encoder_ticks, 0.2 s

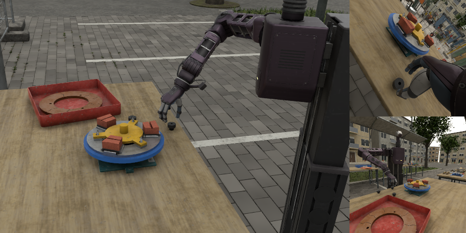R joints 85 61 -122 121 40 -28 41, 411 -149 53, 0 0 -100, 69 72 0, 48, tips 13 9 105, 19 69 105, 5 70 105, -8 34 56, -19 34 49. Torso joints 738. Base. Camera 200 1108 651, 14 -90 -42, -98 -17 4
3015,2741,658,3424,2499,1726,2516,48,13,9,105,19,69,105,5,70,105,-8,34,56,-19,34,49,738,0,0,2048

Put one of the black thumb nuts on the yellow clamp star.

2993,2736,668,3414,2478,1728,2528,48,13,9,105,19,69,105,5,70,105,-8,34,56,-18,34,48,738,0,0,2048
